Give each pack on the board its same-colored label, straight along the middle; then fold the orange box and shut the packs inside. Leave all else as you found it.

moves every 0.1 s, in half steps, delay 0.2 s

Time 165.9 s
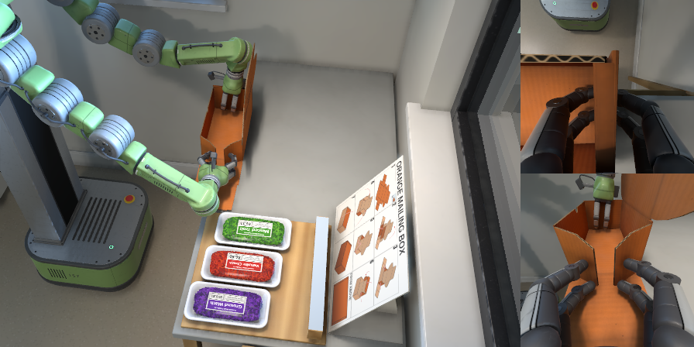C548 R469819547514534593599500485050t518465646i518531646m482523646r482473646e397761515 L474825622485599506514496599003t518504644i518485644m482486643r482505645e407769630

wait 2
R501500516
R502500526
R503502532
R503500532t500497500i500506501m500514501r500490501
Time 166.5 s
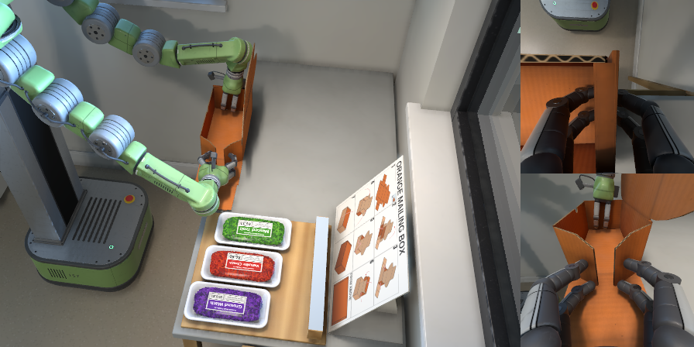C548 R469819548514534593599500485050t518465647i518531646m482523646r482473646e397762516 L474825622485599506514496599003t518504645i518485644m482486643r482505645e407769630

R503500532
R503502532
R505502532
R503502530
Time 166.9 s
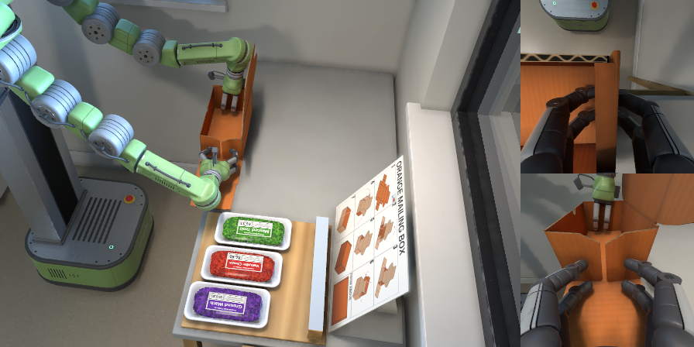C548 R469819553514534593599500485053t518464647i518533646m482534647r482465647e396764520 L474825622485599506514496599003t518504644i518485644m482486643r482505645e407769630

R502500522
hold
hold
hold
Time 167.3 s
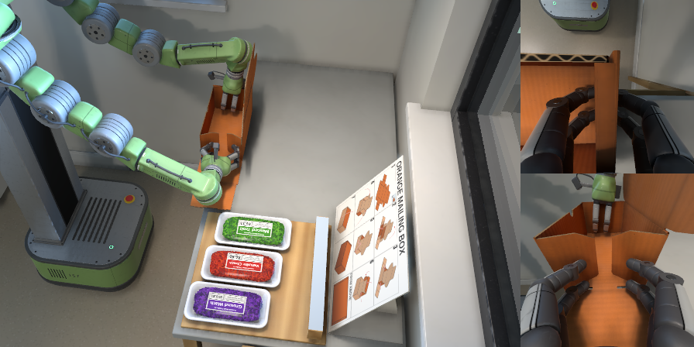C548 R470819557514534593599500485057t518463647i518535646m482537647r482463647e395765522 L474825622485599506514496599003t518504644i518485644m482486643r482505645e407769630

R504500522r500499499
R506500540500500500500t500498499i500503500m500502499r500498499
R507500550502500500500t500497500i500504501m500503500r500497500
R507502552i500505500m500503500
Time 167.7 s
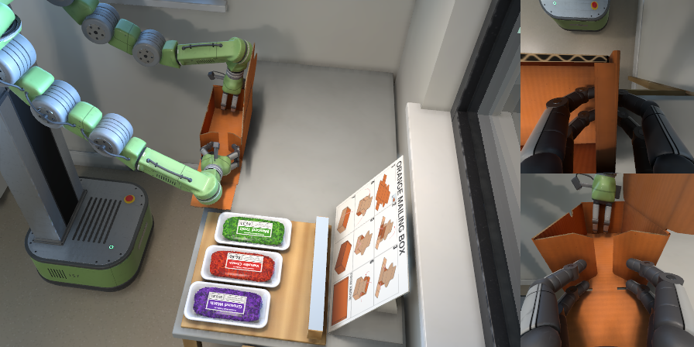C548 R470819560514534593599500485057t518463647i518535646m482537647r482463647e395766523 L474825622485599506514496599003t518504644i518485644m482486643r482505645e407769630

R507500550i500505500r500498500
R507500550t500497500i500505500
R506500548t500499500
R506500546i500504500
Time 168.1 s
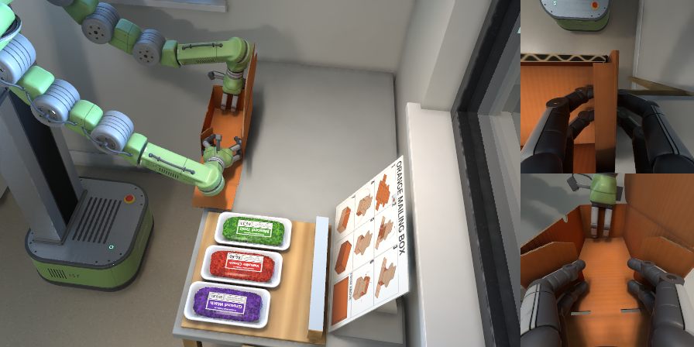C548 R472819569514533593599500485062t518461647i518538647m482540647r482461647e394768528 L474825622485599506514496599003t518504644i518485644m482486643r482505645e407769630

R505500532i500505500
hold
R503500506
Ri500506500m500503500
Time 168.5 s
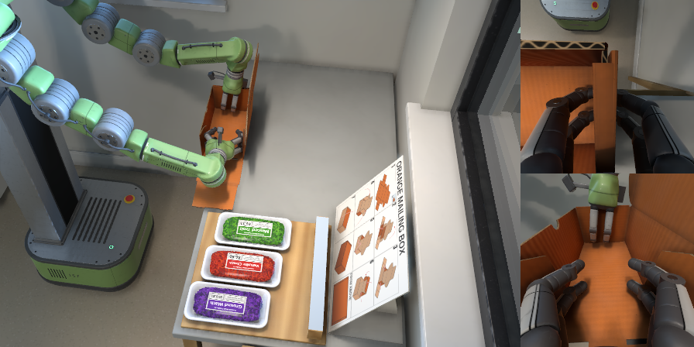C548 R472819576514533593599500485062t518460647i518538647m482538647r482460646e394768531 L474825622485599506514496599003t518504644i518485644m482486643r482505645e408769630

R502498500m500503499
R498498478m500504499
R496498452502500500500
R494498434t500498500i500506499
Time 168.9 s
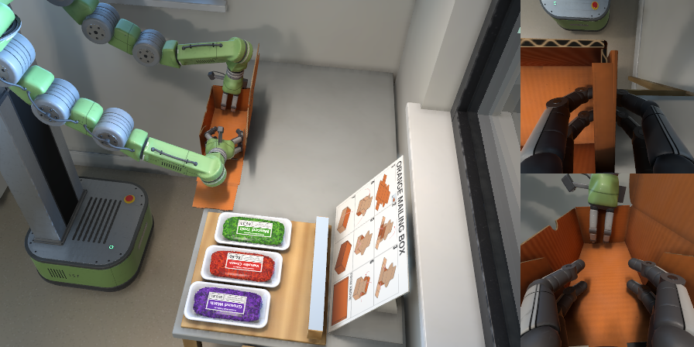C548 R472819575514533593599500486062t518461647i518539647m482538646r482460646e394768530 L474825622485599506514496599003t518504644i518485644m482486643r482505645e407769630

R492500432
R490500435500500500500t501500500i500503499m500500501
R491500443502500500500t501500500i500502500m500499501
R495498464t500501500i500501500
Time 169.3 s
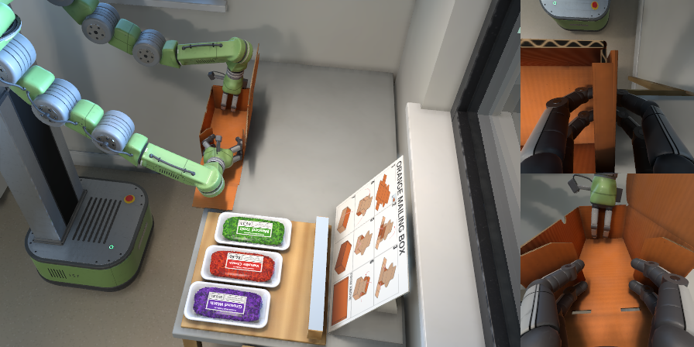C548 R471819564514532594599500485067t518460647i518543646m482542646r482460646e395766525 L474825622485599506514496599003t518504644i518485644m482486643r482505645e407769630

Rt499500500i500499501
Ri500498501m500499500
Ri500497501
Ri500497500
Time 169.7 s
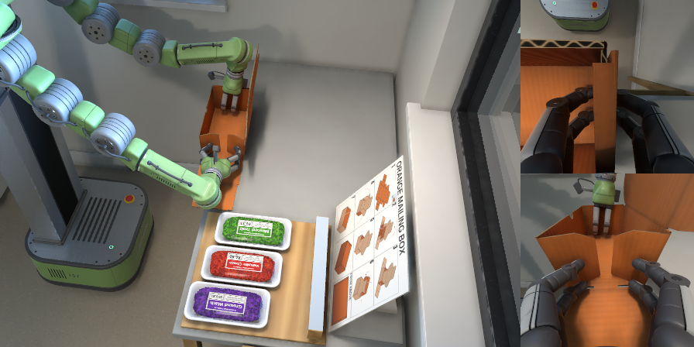C548 R470819556514531594599500485067t518460647i518543646m482541647r482460646e397763520 L474825622485599506514496599003t518504644i518485644m482486643r482505645e407769630

R500500502i500497500
hold
R497494486t500505500i500495500m500495500r500505500
R488484459500500500500i500495500
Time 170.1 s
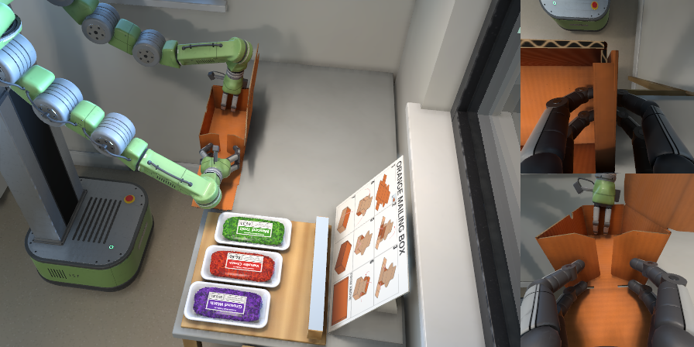C548 R470819556514531594599500485064t518460647i518540647m482540647r482460646e397763519 L474825622485599506514496599003t518504644i518485644m482486643r482505645e407769630

R478480438502506500500t500505500i500495500m500495500r500505500
R468484437504514500500t500505500i500495500m500495500r500505500e436542484
R459490446504522500500t500505500i500495500m500495500r500505500
R449494444506530497500t500505500i500495500m500495500r500505500
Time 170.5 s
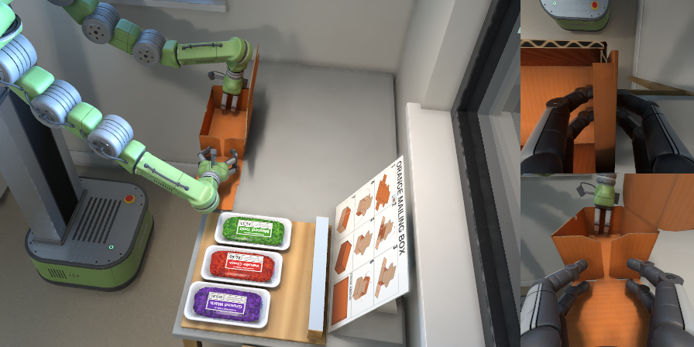C548 R468816548516530594599500484055t518465647i518536647m482536647r482464646e394763516 L474825622485599506514496599003t518504644i518485644m482486643r482505645e407769630

R438500441508538495500t500505500i500495500m500495500r500505500
R432506440508542497500t500505500i500495500m500494500r500505500
R432510440508542497500t500505500i500494500m500494500r500505500e392538528 Le510496499
R436514438506542497500t500505500i500495500m500494500r500505500
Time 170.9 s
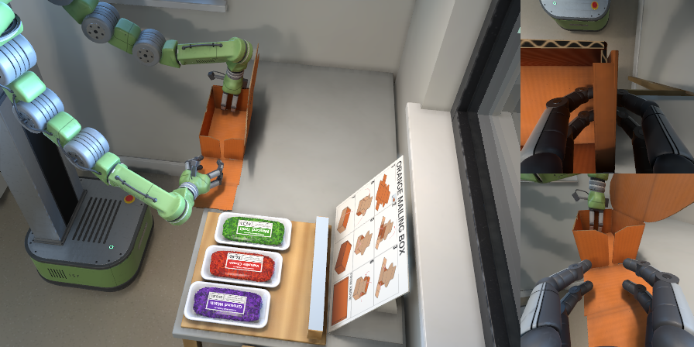C548 R457815534539527588592499460042t518472647i518529647m482530647r482471647e367780520 L474825622485599506514496599003t518504644i518485644m482486643r482505645e408769630

R438520439508540495500t500505500i500495500m500494500r500505500
R447536447511536493500t500505500i500494500m500494500r500505500
R460556456515530487500t500505500i500494500m500494500r500505500
R477576470520522482500t500505500i500494500m500494500r500505500
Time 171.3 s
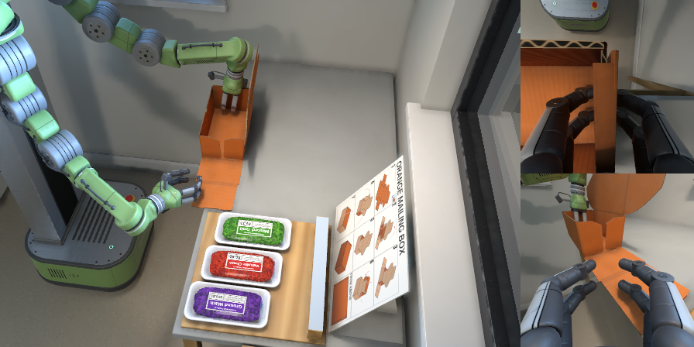C548 R444818521563522574576499436029t518478647i518523647m482522647r482477646e349785526 L474825622485599506514496599003t518504644i518485644m482486643r482505645e408769630

R492586481522514478500t500505500i500494500m500494500r500505500
R511574489518508480500t500505500i500494500m500494500r500505500
R528548493511506487500t500505500i500494500m500494500r500505500
R540522500t500505500i500494500m500494500r500505500e549494463
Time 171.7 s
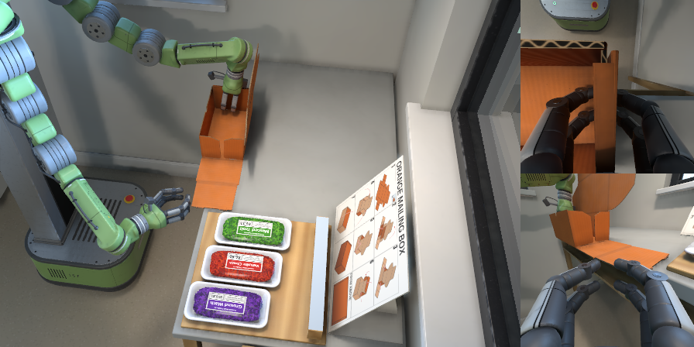C548 R440833515574502567567500426016t518485647i518516647m482516647r482482646e353788519 L474825622485599506514496599003t518504644i518485644m482486643r482505645e408769630

R547506504500502500500t500505500i500494500m500494500r500505500
R545490504t500505500i500494500m500494500r500505500
R539476504t500505500i500494500m500494500r500505500
R525462506t500504500r500505500
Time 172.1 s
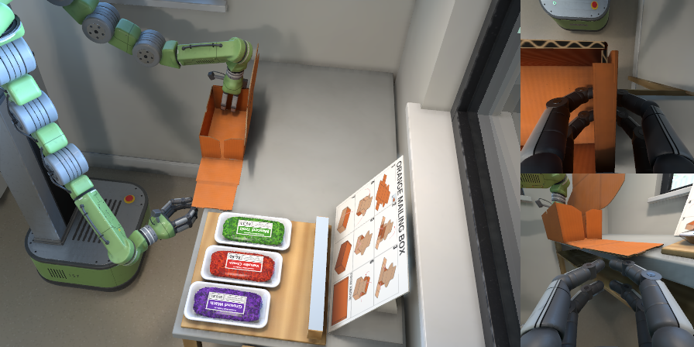C548 R448837514576496565565500424002t518491647i518509647m482509647r482488647e362786513 L474825622485599506514496599003t518504644i518485644m482486643r482505645e408770630

R511448507r500505500
R501440514494500497500t500504498i500493497m500495497r500504498
R502434520485500489500t500508497i500488495m500490495r500509496
R502432526478500484500t501512494i500482491m500483491r500516492
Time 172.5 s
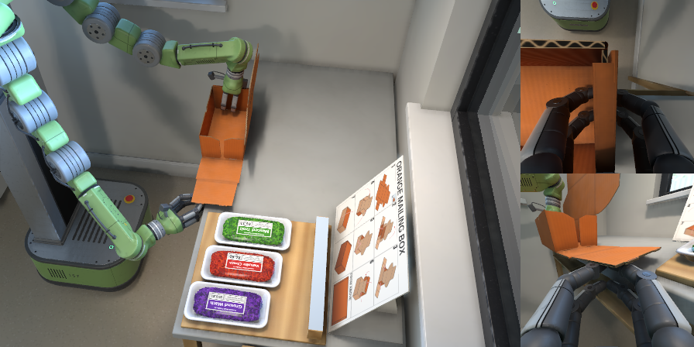C548 R453829515576497565565499424000t518494647i518507648m482506648r482492647e358787519 L474825622485599506514496599003t518504644i518485644m482486643r482505645e408770630

R505436528474500482500t501517491i500474485m500476486r500523487
R502458522481500488500t500515492i500477487m500480488r500520489
R501482512t500515492i500476487m500478488r500521489
R500498504500500498500t500516492i500475486m500478487r500522488
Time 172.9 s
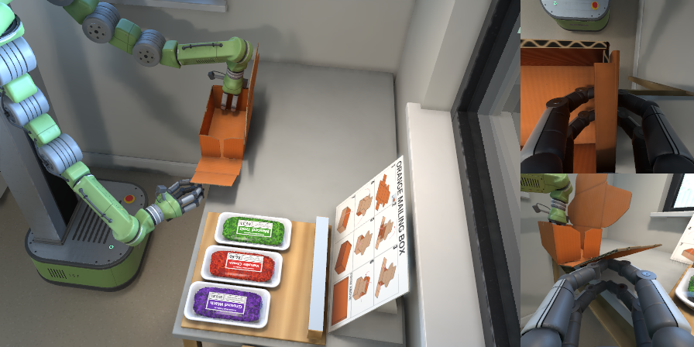C548 R453816519576501565564481426000t518496646i518506647m482504646r482493646e351788526 L474825622485599506514497599003t518504644i518485644m482486643r482505645e408770631

Rt500510495i500483491m500485492r500514493
Rt500503498i500494497m500496498r500504498
Rt500502498m500497498r500503498
R500496504498498498500t500502498i500495497m500497498r500503498
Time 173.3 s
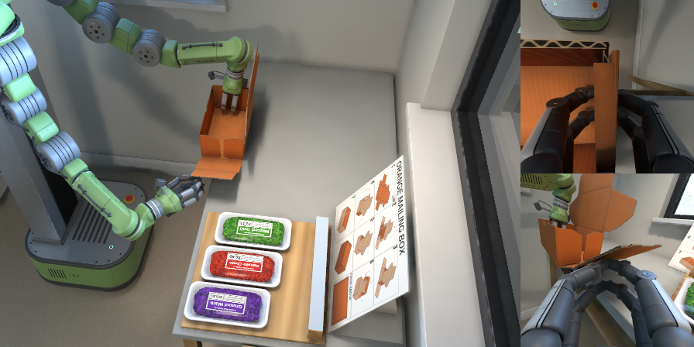C548 R453815520576500565564479426000t518495647i518506647m482504646r482493646e351788526 L474825622485599506514496599003t518504644i518485644m482486643r482505645e408770631

R504482518481494486500t500496499i500501498m500503499r500498499
R507462535459488472500t501484501i500515500m500516501r500486501
R508452545449486465500t501478501i500524501m500526501r500477501
R508450547446484463500t500477501i500523501m500523501r500479501
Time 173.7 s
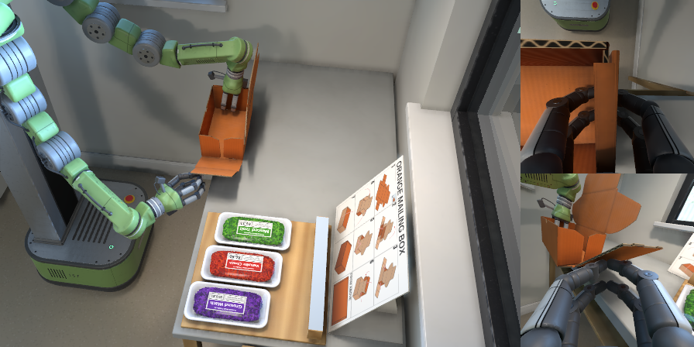C548 R454811523573502568564463432004t518490646i518509646m482509646r482489646e351787527 L474825622485599506514496599003t518504644i518485644m482486643r482505645e408770631

R508458545450478460500t500482500i500514500
R512466541454472460500t500488499
R511476537458470460500t500498500r500499500
R511482537460466457500t500504500i500500499
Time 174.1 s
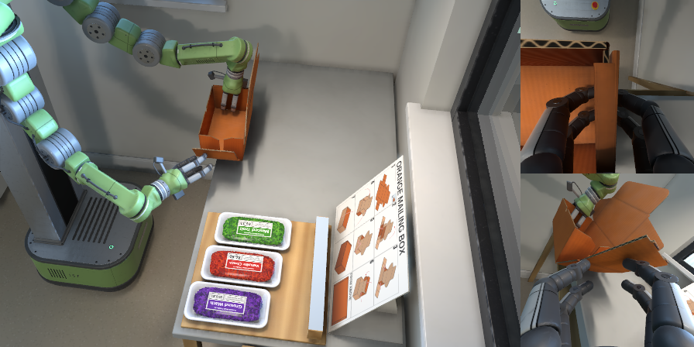C548 R455803532564509576556427461051t518465646i518532647m482531647r482468647e353786528 L474825622485599506514496599003t518504644i518485644m482486643r482505645e408770630

R512484539462464457500i500499499m500500499
R514484541464464459500t500504500i500498499m500499499r500501499
R514486541470460459500t500502500r500501500
R516490543476456458500
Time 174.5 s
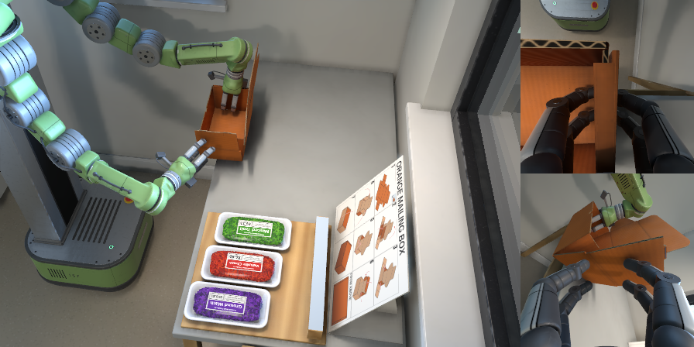C548 R457799540548515586536407496047t518468646i518531646m482531646r482469647e361784525 L474825622485599506514496599003t518504644i518485644m482486643r482505645e408770630

R517492549480458462500
R517494555485460469500i500499501
R515496559488468483500
R513496557491476495500i500500501
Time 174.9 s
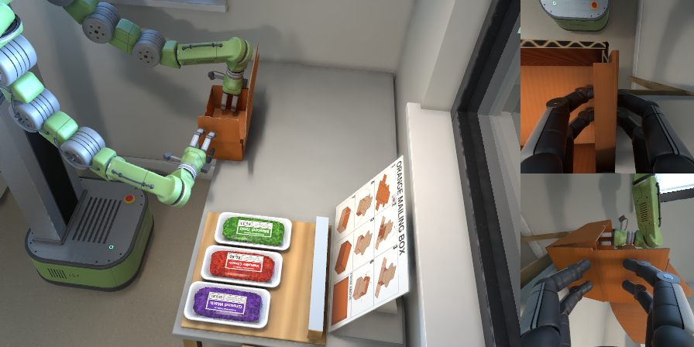C548 R460798550525517595507402516045t518469646i518530646m482531646r482469647e375778523 L474825622485599506514496599003t518504644i518485644m482486643r482505645e408770630

R508500539494486503500
R504500518
hold
hold
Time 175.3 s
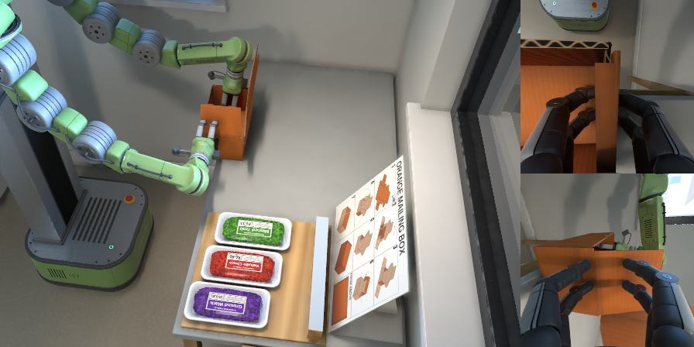C548 R461797557514521597503402521045t518470646i518530647m482531646r482471646e381774524 L474825622485599506514496599003t518504645i518486644m482486643r482505645e408770631

R503502512484500501500r500498501
R503502516470500505500
R506502518462500505500
R506504518460502506500
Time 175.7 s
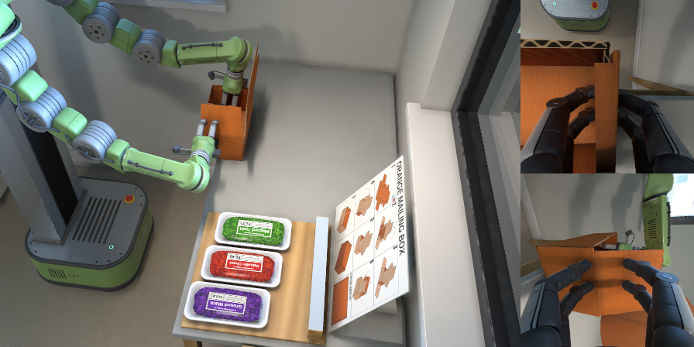C548 R462798557513531594504405531045t518470646i518530647m482531646r482471646e381774525 L474825622485599506514496599003t518504645i518486644m482486643r482505645e408770631

R506506518460502506500r500497501
R506506518460500506500r500498501
R507508515461500508500r500499501
R509510515460502506500
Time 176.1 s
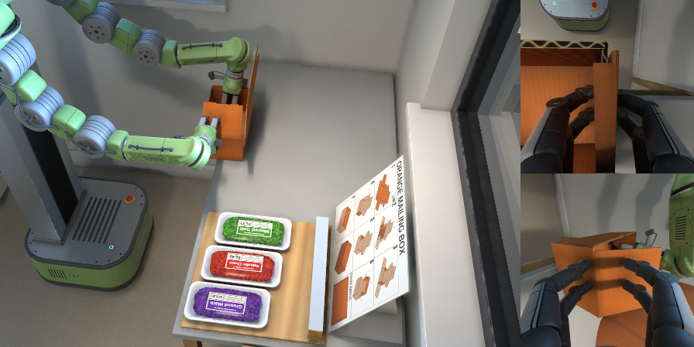C548 R462799559512556582507417556045t518470646i518531647m482531646r482468647e381772529 L474825622485599506514496599003t518504644i518485644m482486643r482505645e408770630

R507512515460502506500r500501500
R507514515460502506500i500499499
R507518513460502506500r500502499
R507520513460502506500
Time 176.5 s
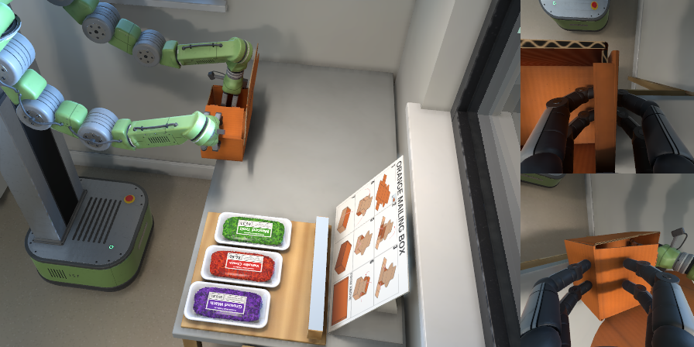C548 R464801561509577563510436576046t518469646i518531647m482531646r482468647e384769534 L474825622485599506514496599003t518504644i518485644m482486643r482505645e408770630

R505524514460502506500i500499500
R503526514462502505500m500500501r500501500
R501520510474502502500
Rt500501501
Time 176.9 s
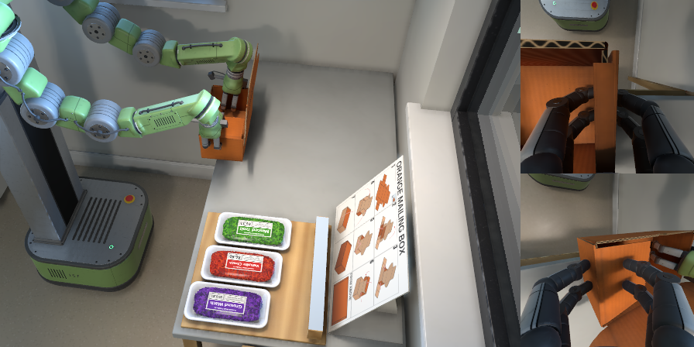C548 R465806562506591541513459590046t518469646i518530646m482531646r482469646e387767540 L474825622485599506514496599003t518504644i518485644m482486643r482505645e408770630

Rm500499500
Ri500500501r500502500
R500506502498500500500
R501514506488502503500
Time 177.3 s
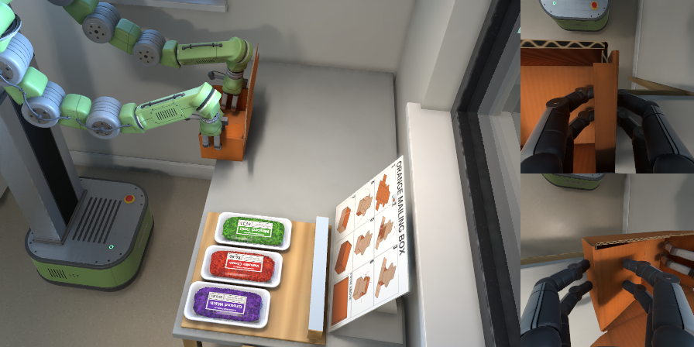C548 R465807563506593536513464592046t518469647i518530646m482531647r482469647e387768542 L474825622485599506514496599003t518504644i518485644m482486643r482505645e408770630

R501522508476502504500t500502499
R501526510470502505500
R499526510470500505500
R499518508480500502500
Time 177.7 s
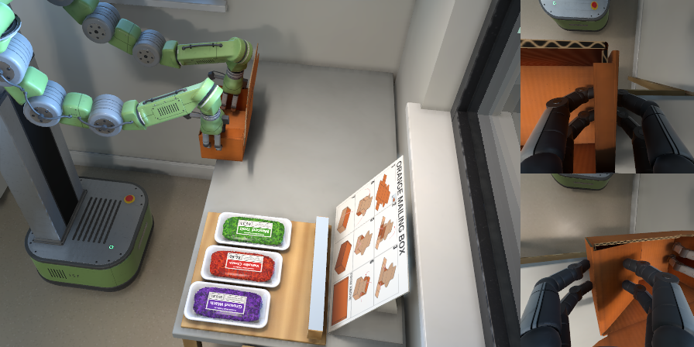C548 R465810563503597523514477596046t518469647i518531647m482530647r482469647e388767545 L474825622485599506514496599003t518504644i518485644m482486643r482505645e408770630

R498512504
R500508502498502500500
Rt500503499
hold
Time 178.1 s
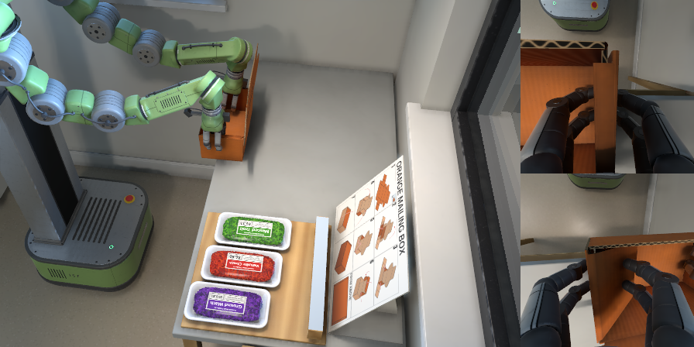C548 R465811563503599514513486598046t518469647i518531647m482530647r482469647e389767548 L474825622485599506514496599003t518504644i518485644m482486643r482505645e408770630

R500508500
R500514496492502505500t500503500
R501520490485502509500i500499500r500503500
R501522486481500512500r500501500
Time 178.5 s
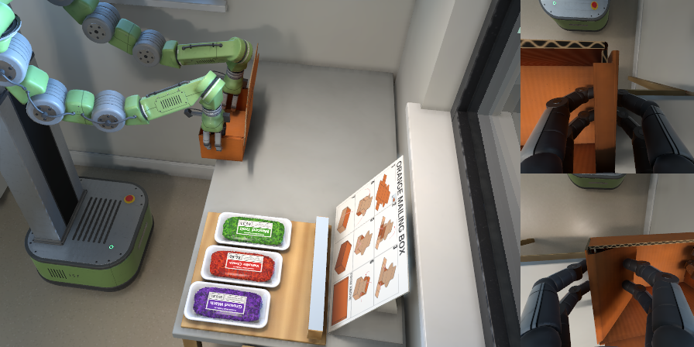C548 R465812563501599512514487598045t518470646i518531647m482530647r482470647e389766548 L474825622485599506514496599003t518504644i518485644m482486643r482505645e408770630

R501522486483500514500t500499500r500499500 L488524503
R499522488489500515500i500500499
R497520492496500518500t500498500
R496522496500500520500
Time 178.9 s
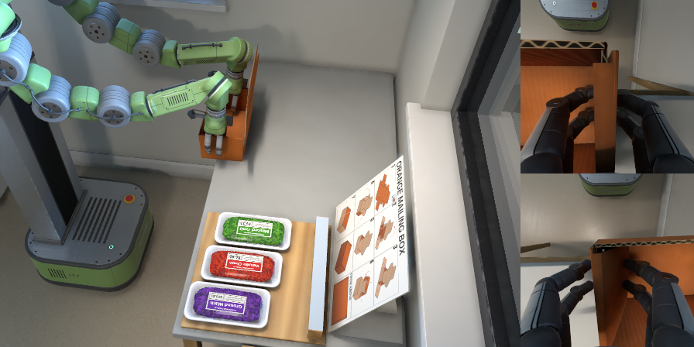C548 R465816560492600502514499599044t518471646i518530647m482531647r482470647e394763550 L474825622485599506514496599003t518504644i518485644m482486643r482505645e408770630

R496520498502502518500
R498514498501502512500i500500501m500498500
hold
hold
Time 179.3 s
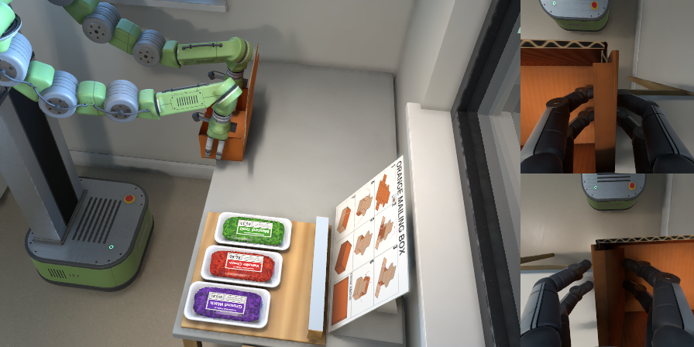C548 R463820560480598503515500599045t518470646i518530646m482531647r482470647e400758550 L474825622485599506514496599003t518504644i518485644m482486643r482505645e407770630

hold
Rt500504500i500494500m500499500r500505500
R500502502
Rt500504500i500494500r500505500
Rt500504500i500500499r500505500
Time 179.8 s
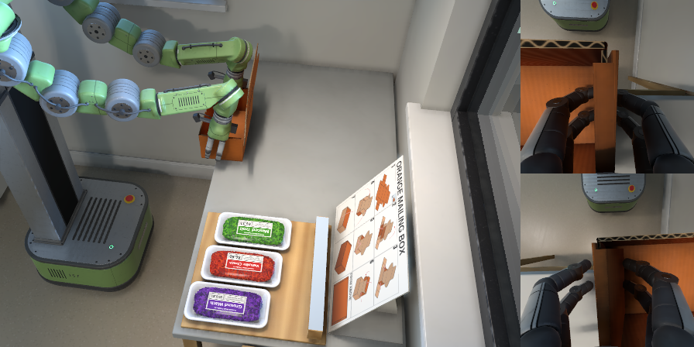C548 R463820560479598503515500599043t518470646i518529647m482531647r482471647e400758550 L474825622485599506514496599003t518504644i518485644m482486643r482505645e408770630

Rt500504500r500505500
Rt500504500r500505500
Rt500504500r500505500
Rt500504500r500505500
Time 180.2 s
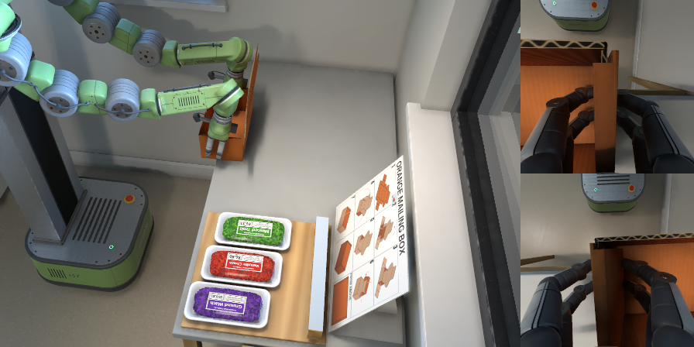C548 R463820560479598503515500599036t518477646i518528646m482531647r482478647e400758550 L474825622485599506514496599003t518504644i518485644m482486643r482505645e408770630

Rt500504500r500505500
Rt500504500i500500501r500505500
Rt500504500r500505500
Rt500504500r500505500
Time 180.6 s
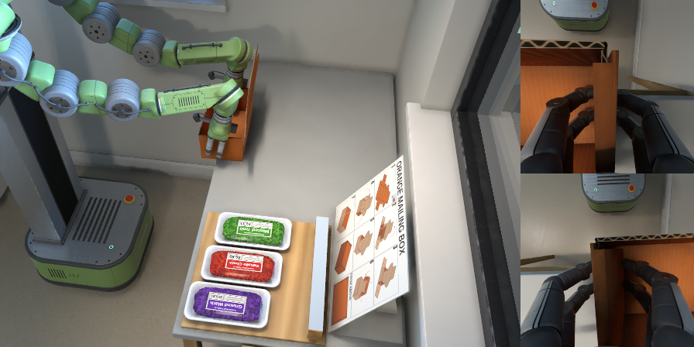C548 R463820560479598503515500599031t518482646i518528646m482531647r482484647e400758550 L474825622485599506514496599003t518504644i518485644m482486643r482505645e408770630

Rt500504501r500500499
Rt500503499i500492498m500493499r500506498
Rt500511495i500479494m500480495r500519492
Rt500519490i500469488m500468489r500529485
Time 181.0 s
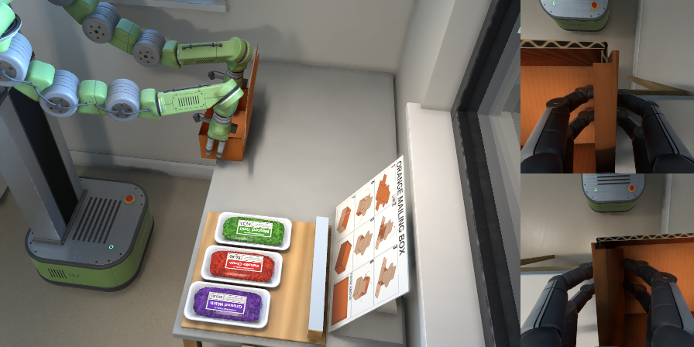C548 R463820560479598503515500599027t518485647i518528647m482531647r482486647e400758550 L474825622485599506514496599003t518504644i518485644m482486643r482505645e408770630

Rt500521489i500469487m500468488r500532482
Ri500473488m500473489
Rt500518491i500483493m500485494r500528484
hold
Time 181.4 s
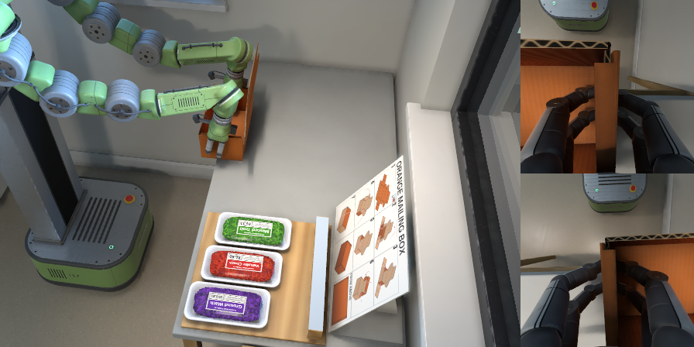C548 R463821559479598502515501599004t518492643i518512642m482513642r482493644e400758550 L474825622485599506514496599003t518504645i518486644m482486643r482505645e408770630

hold
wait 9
R503500512t500513493i500488496m500491497r500522488
R503506512t500510495i500493498m500495499r500518491
R503512512t500508496i500496499m500498500r500515493
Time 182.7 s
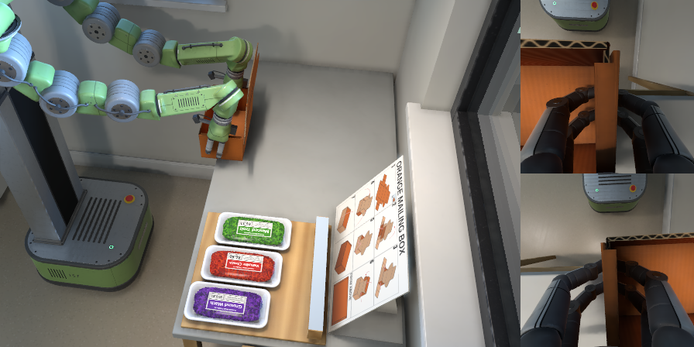C548 R463820558479598502515501599004t518493644i518513643m482514643r482494644e400758550 L474825622485599506514496599003t518504645i518486644m482486643r482505645e408770631

R501514512t500507497i500498500m500500501r500513495
R499520512t500506497i500499500m500501500r500512495
R499524512t500504499i500496499m500498499r500510496
R499524512t500503499i500497499m500498499r500509497
